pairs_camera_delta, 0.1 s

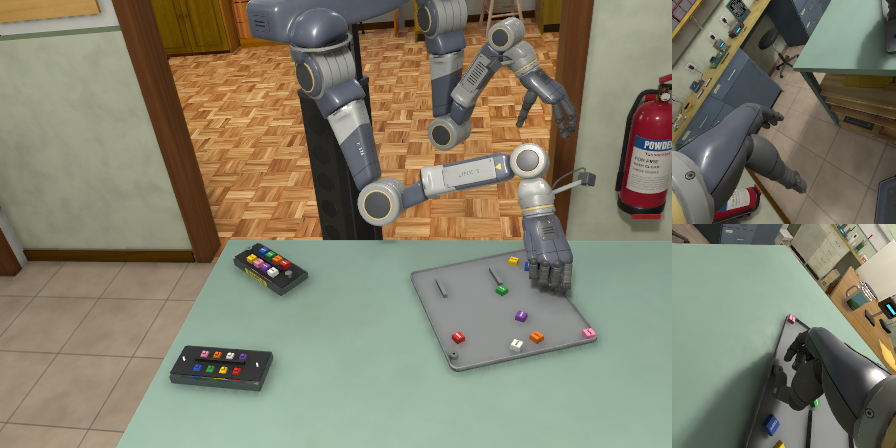R 412 114 1101, 12 82 56, 8 55 -83, 9, tips 18 30 107, 18 65 108, 6 43 74, -10 40 66, -22 39 60. L 495 -230 1382, 12 82 56, -72 -31 62, 96, tips 15 12 123, 21 -106 124, 4 -106 125, -13 -107 122, -28 -104 102. Base. Camera 775, -12 -82 -55

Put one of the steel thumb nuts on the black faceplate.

R: position x=+1 y=+10 z=+7 rotation rx=+0.0 ry=+0.2 rz=-0.4 thumb thumb_x=+0 thumb_y=+0 thumb_z=+0 index index_x=+0 index_y=+0 index_z=+1 middle middle_x=+0 middle_y=+0 middle_z=+0 ring ring_x=+0 ring_y=+0 ring_z=+1 little little_x=+0 little_y=+0 little_z=+0 | L: position x=+0 y=+0 z=+0 rotation rx=+0.1 ry=+0.0 rz=+0.0 | base forward=+0 left=+0 turn_left=+0.0
